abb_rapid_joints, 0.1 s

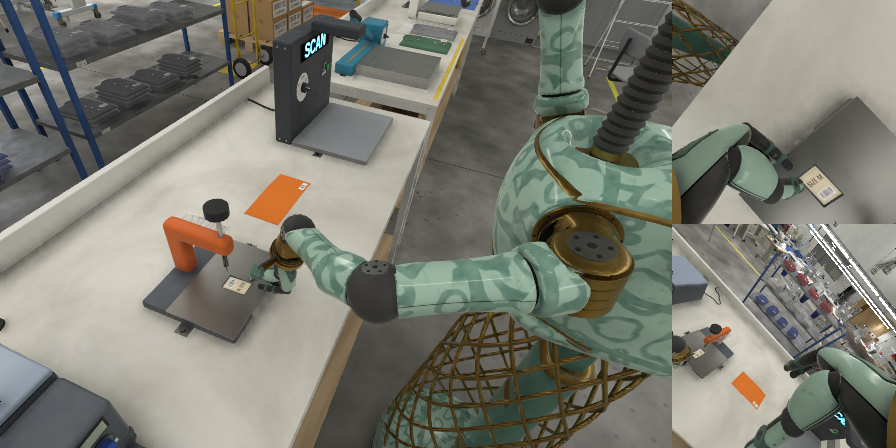R joints 157 9 85 48 112 110 -139, 344 -75 549, 0 0 -100, 100 0 0, 81, tips 13 -10 103, 18 89 104, 3 90 105. L joints 80 28 77 70 77 53 55, 530 147 54, 82 -1 -58, 57 16 81, 5, tips 13 -26 105, 13 -52 106, 5 -36 62. Torso joints 776. Camera 257 555 659, 22 -71 -67, -93 -36 8
T_ROB_R: MoveAbsJ [157.3,9.4,85.5,47.6,112.3,110.2,-139.0], vmax, fine, tool0;
T_ROB_R: g_MoveTo 80.6;
T_ROB_R: Set_thumb [12.6,-10.3,103.3];
T_ROB_R: Set_index [17.8,89.0,104.3];
T_ROB_R: Set_middle [3.4,89.6,105.3];
T_ROB_L: MoveAbsJ [79.5,27.8,77.3,70.3,76.6,53.4,55.1], vmax, fine, tool0;
T_ROB_L: g_MoveTo 5.4;
T_ROB_L: Set_thumb [12.8,-26.2,104.9];
T_ROB_L: Set_index [13.1,-52.0,105.5];
T_ROB_L: Set_middle [5.2,-36.4,62.4];
Set_torso [776.0];

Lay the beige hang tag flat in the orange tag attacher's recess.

T_ROB_L: MoveAbsJ [83.8,35.2,75.6,88.2,72.1,56.9,66.2], vmax, fine, tool0;
T_ROB_L: g_MoveTo 5.5;
T_ROB_L: Set_thumb [12.8,-26.0,104.9];
T_ROB_L: Set_index [13.0,-52.3,105.5];
T_ROB_L: Set_middle [5.1,-36.7,62.2];
